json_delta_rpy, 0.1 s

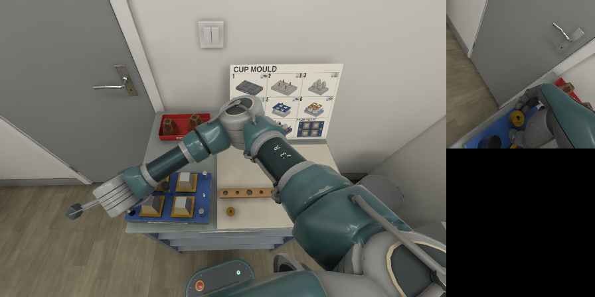R 430 193 65, 0 0 -100, 98 19 0, 36, tips 15 21 125, 24 72 125, 6 72 125, -10 40 66, -22 40 59. Base. Head -16 55. Camera 123 -20 649, 55 -16 -82, -27 -96 0

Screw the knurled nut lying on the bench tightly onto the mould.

{"arm": {"position": {"x": 0.8, "y": 0.1, "z": -0.3}, "rotation": {"roll": 0.0, "pitch": 0.0, "yaw": 10.0}, "grip": 0.28, "thumb": {"thumb_x": 0.0, "thumb_y": 2.0, "thumb_z": 0.0}, "index": {"index_x": 0.0, "index_y": -2.0, "index_z": 0.0}, "middle": {"middle_x": 0.0, "middle_y": -2.0, "middle_z": 0.0}}}
